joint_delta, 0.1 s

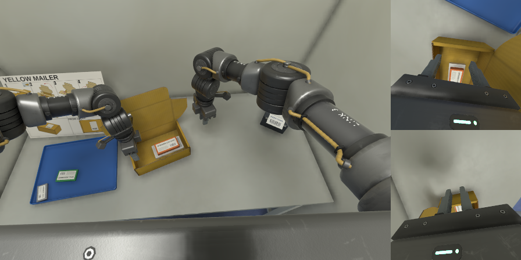R joints 71 -3 -93 43 -75 -12 23, 585 -53 156, 0 0 -100, -93 -37 0, 20. L joints 66 32 -99 92 -69 -21 75, 466 233 121, 0 0 -100, 96 28 0, 66. Torso joints 947. Base. Camera 119 -1 828, 52 -2 -85, -3 -100 0

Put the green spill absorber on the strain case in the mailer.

R500499499498500500499500 L495587489548528499426500 B500500500
